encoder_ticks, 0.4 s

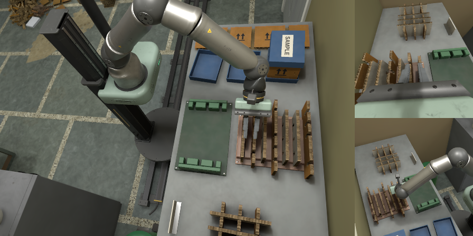R joints 16 39 6 95 -63 58 -59, 582 -269 991, -1 -72 -69, -100 1 1, 21. Torso joints 542. Camera 557 -599 1797, -26 41 -88, 96 17 -21
2225,2490,2116,3125,1328,2705,1374,21,542

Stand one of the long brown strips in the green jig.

2212,2519,2115,3099,1323,2709,1381,21,542
